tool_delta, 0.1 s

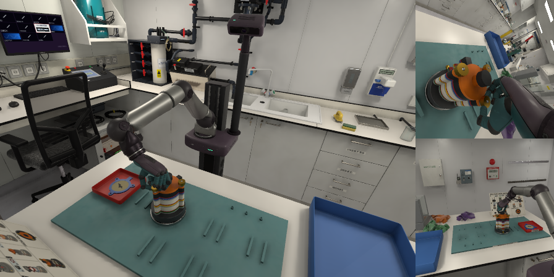R -152 499 521, -1 94 -33, 100 0 -3, 9, tips 17 30 106, 18 64 108, 6 43 69, -9 40 61, -21 39 55. Base. Camera 661, 3 47 88, 100 -6 0

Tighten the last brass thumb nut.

R501499499509499523491t504525486i506474483m500500497r500500498l500500498 B500500500
